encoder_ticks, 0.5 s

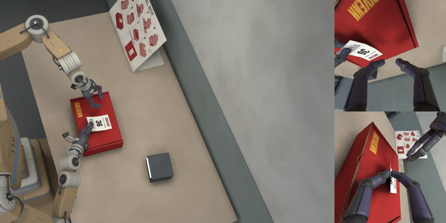R joints 33 31 -59 115 -16 -31 75, 426 10 125, 55 76 -35, 54 -1 84, 0, tips 0 -6 146, 0 7 146. L joints 100 22 -94 95 -68 -12 41, 501 100 162, 40 -24 -88, 52 85 0, 24, tips 0 21 146, 0 -20 146. Torso joints 469. Base. Camera 284 -568 1760, 29 30 -91, 93 -33 19
2422,2397,1373,3358,1871,1694,2896,0,0,-6,146,0,7,146,3181,2294,981,3134,1278,1915,2519,24,0,21,146,0,-20,146,469,0,0,2048

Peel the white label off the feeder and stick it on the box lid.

2422,2397,1373,3359,1871,1695,2896,0,0,-3,145,0,2,144,3125,2105,957,2967,1315,1869,2528,25,0,21,146,0,-20,146,469,0,0,2048
